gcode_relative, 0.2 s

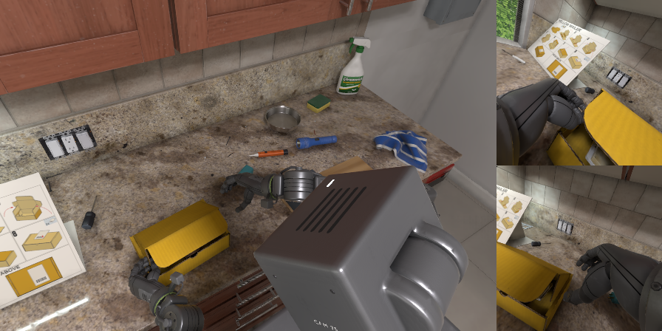R 480 -119 183, 21 47 -86, 96 7 27, 51, tips 12 8 105, 18 72 106, 3 71 105, -10 72 102, -24 74 92. L 477 130 108, 81 -45 -37, -49 -87 -1, 1, tips 13 -31 104, 18 -45 105, 3 -44 105, -11 -41 101, -23 -41 92. Base. Camera 42 165 868, 55 -42 -73, -57 -82 4

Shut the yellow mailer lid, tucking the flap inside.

T1 G91 G1 X-6.3 Y29.6 Z6.1 A-7.5 B1.1 C8.9 S59.6
T1 M100 (thumb) -0.1 -4.1 0.0
T1 M100 (index) 0.0 3.3 0.1
T1 M100 (middle) 1.0 3.7 0.0
T1 M100 (ring) 0.0 3.8 0.0
T1 M100 (little) -0.1 3.5 -1.0
T2 G91 G1 X0.0 Y0.0 Z0.0 A0.0 B0.0 C0.0 S0.0
